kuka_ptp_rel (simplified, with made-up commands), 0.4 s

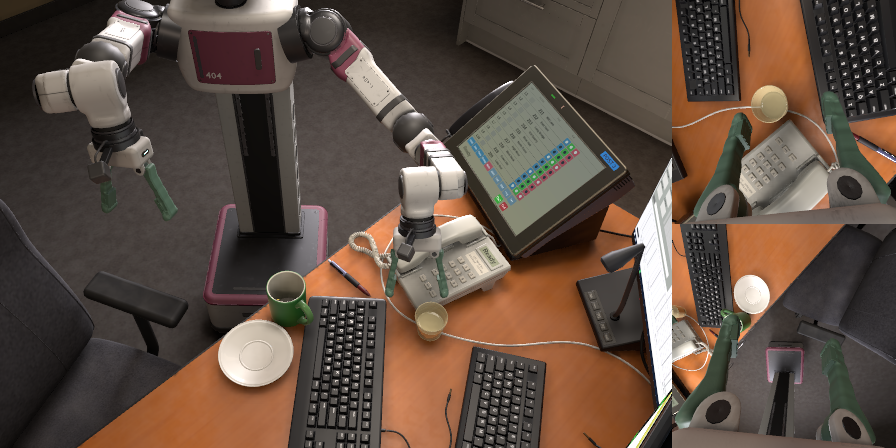R joints 103 18 21 -157 108 -153, 612 -82 372, 23 9 -97, -26 -95 -15, 100. L joints 43 47 64 -139 86 -11, 595 394 133, 45 5 -89, -5 -100 -8, 88. Torso joints 660. Camera 1286 255 1113, -66 -2 -75, -2 100 0

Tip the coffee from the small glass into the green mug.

R: PTP_REL {A1 -0.02, A2 0.00, A3 0.06, A4 0.00, A5 0.03, A6 0.02}
L: PTP_REL {A1 1.99, A2 1.18, A3 -7.07, A4 -1.02, A5 -1.28, A6 -2.72}
L: GRIP(88.2)
